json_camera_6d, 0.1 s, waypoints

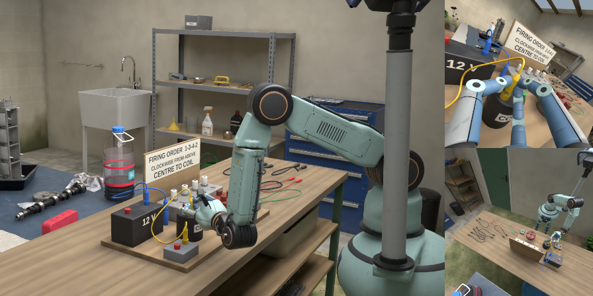R -83 170 1457, -50 -22 83, 86 -9 50, 4, tips 0 -21 145, 5 1 147, -4 1 146. Base. Camera 1491, 3 -97 -24
{"arm": {"position": [-0.083, 0.170, 1.457], "rotation": [0.039, -0.971, -0.234, 0.863, -0.085, 0.498], "gripper": 0.004, "thumb": [0.000, -0.021, 0.145], "index": [0.005, 0.001, 0.147], "middle": [-0.004, 0.001, 0.146]}, "base": [0.000, 0.000, 0.000]}

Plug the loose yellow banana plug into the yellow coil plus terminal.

{"arm": {"position": [-0.083, 0.178, 1.460], "rotation": [0.033, -0.972, -0.234, 0.863, -0.090, 0.497], "gripper": 0.046, "thumb": [0.000, 0.011, 0.124], "index": [-0.036, -0.021, 0.100], "middle": [0.035, -0.020, 0.101]}, "base": [0.000, 0.000, 0.000]}
